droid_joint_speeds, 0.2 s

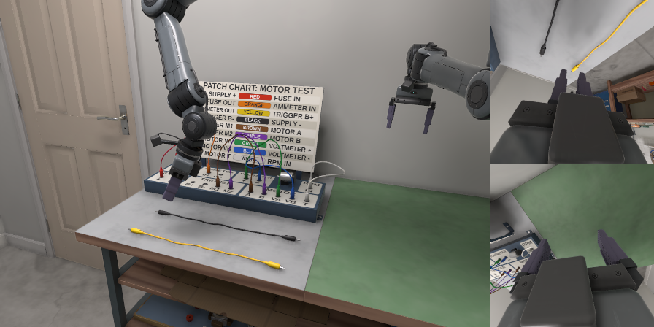R joints -2 4 -31 108 13 -104 18, 370 -78 1121, 1 2 -100, 1 -100 -2, 94. L joints -23 66 -88 102 11 -56 28, -164 431 974, -23 36 -90, -83 -55 0, 22. Torso joints 770. Base. Camera -732 -156 1353, 80 49 -34, 52 -85 1

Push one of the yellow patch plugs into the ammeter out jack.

[0.01, 0.00, 0.00, 0.00, 0.00, 0.00, 0.00, 0.00, 0.12, -0.55, -0.37, -0.61, 0.29, -0.75, -0.63, 0.76, 0.000, 0.000, 0.000, 0.00]
